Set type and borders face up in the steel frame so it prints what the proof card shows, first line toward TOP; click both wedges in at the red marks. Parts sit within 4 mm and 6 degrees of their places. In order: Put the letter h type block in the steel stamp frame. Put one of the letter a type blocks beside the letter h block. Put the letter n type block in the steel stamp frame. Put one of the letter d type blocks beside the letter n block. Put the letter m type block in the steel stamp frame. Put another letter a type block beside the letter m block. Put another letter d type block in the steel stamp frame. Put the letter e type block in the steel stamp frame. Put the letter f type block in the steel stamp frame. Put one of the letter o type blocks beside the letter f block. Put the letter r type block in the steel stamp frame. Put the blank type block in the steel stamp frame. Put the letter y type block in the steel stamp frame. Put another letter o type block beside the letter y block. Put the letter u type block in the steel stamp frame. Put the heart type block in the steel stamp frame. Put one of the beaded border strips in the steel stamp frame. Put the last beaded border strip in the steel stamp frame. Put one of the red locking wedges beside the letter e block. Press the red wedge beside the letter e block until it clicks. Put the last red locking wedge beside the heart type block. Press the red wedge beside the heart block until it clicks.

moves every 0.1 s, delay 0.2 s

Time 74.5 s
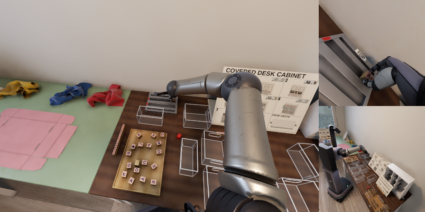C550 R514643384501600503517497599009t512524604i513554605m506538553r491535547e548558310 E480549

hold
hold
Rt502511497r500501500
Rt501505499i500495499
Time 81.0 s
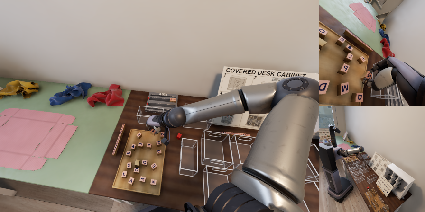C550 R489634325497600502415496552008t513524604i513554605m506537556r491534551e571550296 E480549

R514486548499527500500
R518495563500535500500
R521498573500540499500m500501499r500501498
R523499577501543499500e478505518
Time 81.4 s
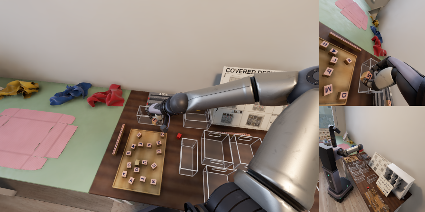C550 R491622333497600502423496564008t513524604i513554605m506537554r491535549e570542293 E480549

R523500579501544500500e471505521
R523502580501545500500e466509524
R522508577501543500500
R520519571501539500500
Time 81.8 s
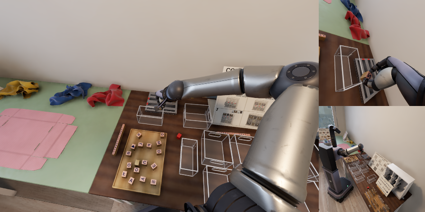C550 R499622356499600502459497591009t513524604i513554605m506538553r491536547e564543298 E480549

R517532557501532500500
R512543541501523500500
R507544524501514500500
R503536511
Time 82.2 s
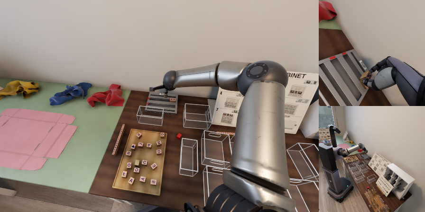C550 R506627379500600502502498600009t513524604i513554605m506538553r491536547e551548306 E480549

R501524503501503500500
R500512500
hold
hold
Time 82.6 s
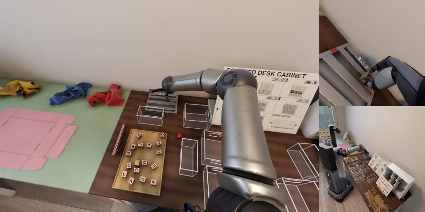C550 R508639386500600503514497599009t513524604i513554605m506538553r491536547e544556310 E480549

hold
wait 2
R501501498
R502502498
R504504497
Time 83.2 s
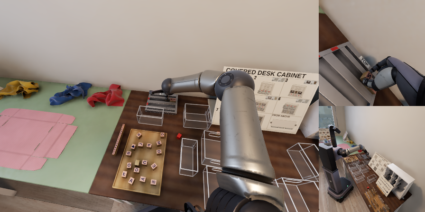C550 R508641386500600503514497599009t513524604i513554605m506538553r491536547e544557311 E480549

R504504498
R504505498
R504505498
R503506499
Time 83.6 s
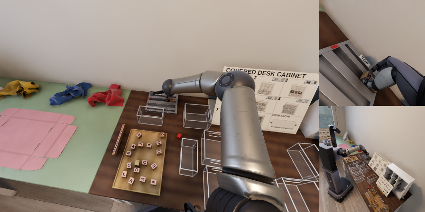C550 R509642385500600503514497599009t513524604i513554605m506538553r491536547e545557311 E480549

R502506499
R501505499
hold
hold
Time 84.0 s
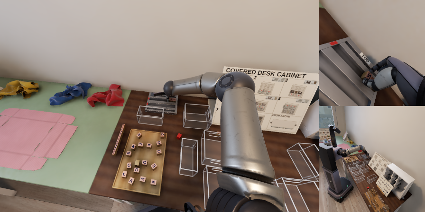C550 R510644385500600503514497599009t513524604i513554605m506538553r491536547e545558311 E480549

hold
R499500499500499499500e495497500
Rt500511497e487491500
Re479486500
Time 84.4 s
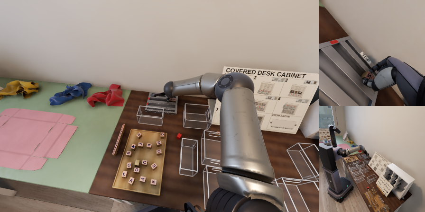C550 R510645385500600503514497599009t513525604i513554605m506538553r491536547e545559311 E480549

Re473483499
Re470483498
Rt500507498i501491498e470486498
R500499499t500502500i500497500
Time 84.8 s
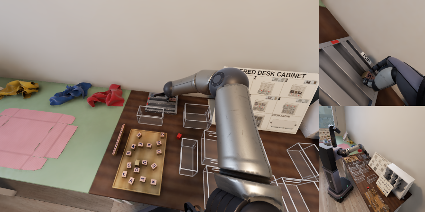C550 R510645385501600503513497599008t512525604i513554605m506538553r491536547e540555311 E480549

Rt500499500i500501500
R500498499t500497500i500502500
R500496499t500496500i500503500
R499488499t500496500i500503500
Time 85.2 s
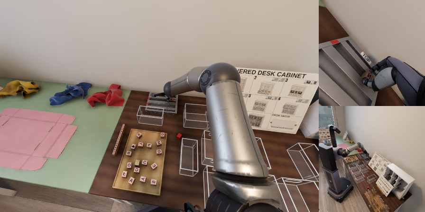C550 R510644385501600503514497599010t512524604i512556606m506538553r491536547e533551310 E480549

R499477498i500503500m500500501r500499501
R498460495501497500500t500498500m500499505r500499504
R498448488500493500500t500498500
R495446474500484500500m499500505r500499505
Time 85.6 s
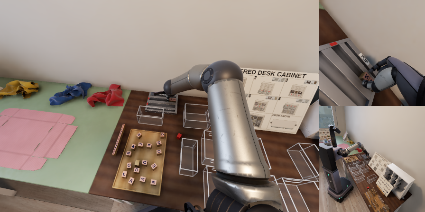C550 R510641385501600503513497599016t512520604i512559606m506538553r491535547e533549310 E480549

R493453457500474500500m499500505r500499505
R490469439500462500500m500500502
R487483425500454500500m500500502r500500503
R485494417499448500500m500500502
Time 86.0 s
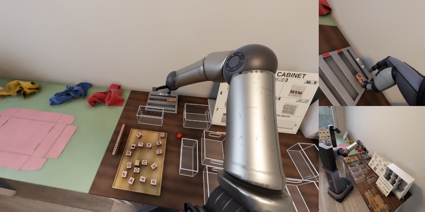C550 R509625377500600504495496600017t512519604i512560606m505537560r492534553e540537303 E480549

R484499414499446500500r500500501
R484501413499446500500
R484501413499446500500
R485501413499446500500
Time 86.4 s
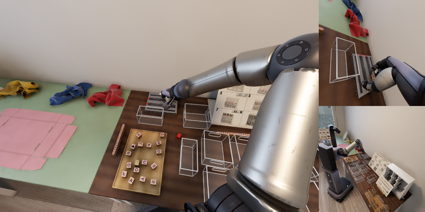C550 R504622352499600504444496583017t512519604i512560606m505537562r491534555e553529293 E480549

R485501414499446500500e488478481
R486501416498448499500e484481485
R487503423498451499500e483486491
R490510437499460499500e489496501
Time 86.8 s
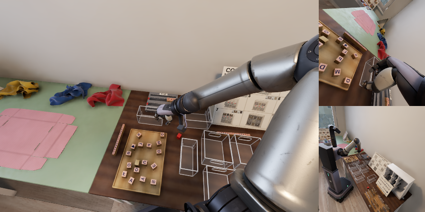C550 R499622326497600503407496538017t512519604i512560606m505537562r491534555e556523286 E480549

R493520454499470500500e497509513
R496532472499482500500e508525527
R497540486e514537533
R498537495
